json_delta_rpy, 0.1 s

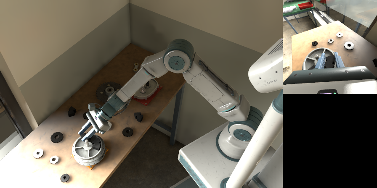R 442 539 96, 1 81 -58, 100 -2 0, 30. Camera -252 662 1150, 55 -34 -76, -52 -85 0

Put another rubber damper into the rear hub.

{"arm": {"position": {"x": 0.0, "y": 0.2, "z": -2.1}, "grip": 0.22}}
